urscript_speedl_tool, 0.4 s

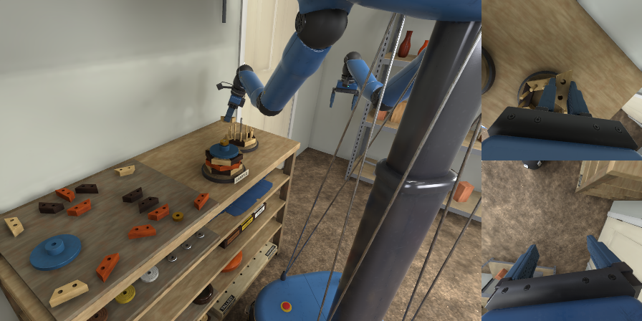R 535 438 1371, 0 100 0, -97 0 26, 94. L -36 492 1270, -31 95 1, 6 1 100, 25. Base. Camera 613, 3 49 87, 100 -5 0

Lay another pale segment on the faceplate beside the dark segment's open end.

speedl(in_tool([0.000, 0.000, 0.000, 0.00, 0.00, 0.00]), a=5) # right
rq_move(0) # right
speedl(in_tool([-0.172, 0.041, -0.047, -0.13, 0.01, 0.40]), a=5) # left
rq_move(255) # left
set_base([0.000, 0.000, 0.000])
